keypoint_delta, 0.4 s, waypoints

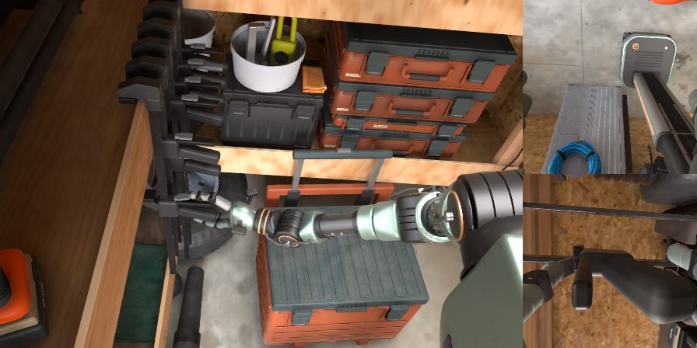R -75 953 665, -95 9 28, 12 99 11, 81, tips 0 -47 145, 12 53 146, -12 49 146. L 77 565 -231, 0 100 0, 1 0 100, 126, tips 0 75 145, 12 -74 147, -12 -74 147. Camera 1901, 6 77 63, 100 -8 0

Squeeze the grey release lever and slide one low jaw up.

R483471501499511500504501501t500500500i500498501m500498501 L496501499502500500502501500
